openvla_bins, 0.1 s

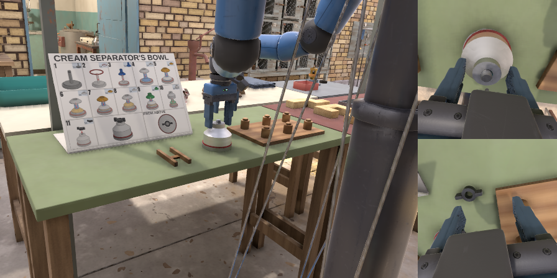R 57 -112 1233, -6 94 32, 81 -14 56, 74. L 30 -52 1068, -5 94 33, 82 -15 55, 64. Base. Camera 379, 6 -94 -33

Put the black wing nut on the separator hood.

128 128 128 128 128 128 201 128 117 123 128 128 128 173 128 128 128
